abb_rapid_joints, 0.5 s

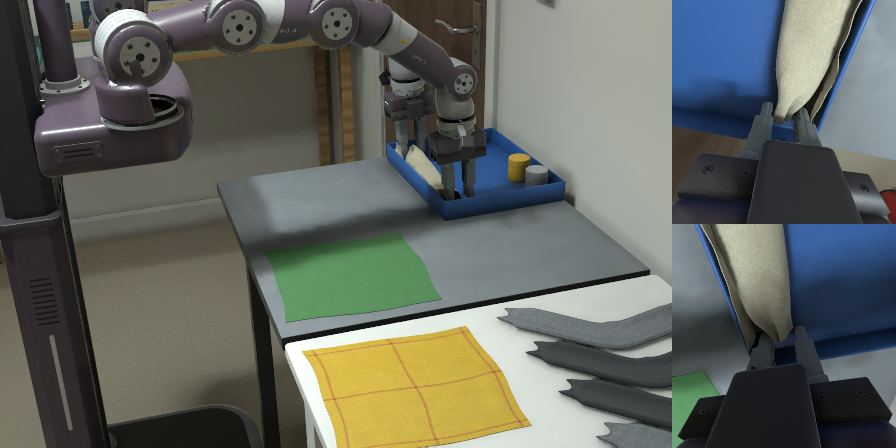R joints -7 82 2 44 0 49 -85, 625 -125 39, 5 1 -100, 100 3 5, 28. L joints -6 77 8 45 -1 47 -81, 619 129 40, 5 0 -100, -100 -3 -5, 28. Torso joints 772. Base. Camera 18 -1647 766, 21 88 -43, 97 -25 -5
T_ROB_R: MoveAbsJ [-6.5,81.7,1.6,44.4,0.0,49.2,-85.3], vmax, fine, tool0;
T_ROB_R: g_MoveTo 28.0;
T_ROB_L: MoveAbsJ [-6.3,77.1,7.8,44.6,-0.7,47.2,-81.4], vmax, fine, tool0;
T_ROB_L: g_MoveTo 28.2;
Set_torso [772.4];
Set_base [0.0,0.0,0.0];

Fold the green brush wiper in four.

T_ROB_R: MoveAbsJ [-6.4,77.7,2.2,47.5,0.1,49.5,-85.4], vmax, fine, tool0;
T_ROB_L: MoveAbsJ [-5.9,73.2,8.5,47.2,0.0,47.7,-82.2], vmax, fine, tool0;
